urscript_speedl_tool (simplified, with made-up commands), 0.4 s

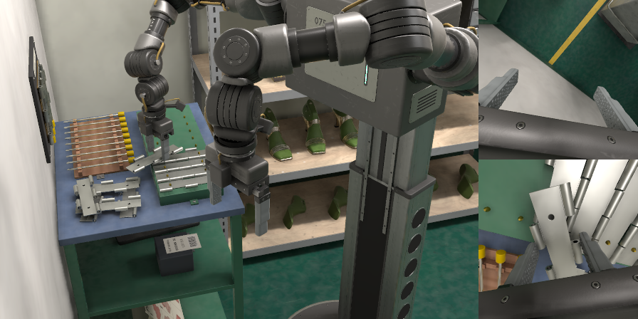R -265 1032 1665, 0 100 0, 70 1 -72, 60. L -17 689 910, 0 100 0, 66 0 -75, 110. Base. Camera 1105, -1 54 84, 100 2 0

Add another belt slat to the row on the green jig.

right: speedl(in_tool([0.214, -0.038, 0.005, 0.01, -0.01, 1.04]), a=5)
right: rq_move(145)
left: speedl(in_tool([0.000, 0.000, 0.000, 0.00, 0.00, 0.00]), a=5)
left: rq_move(0)
set_base([0.000, 0.000, 0.000])
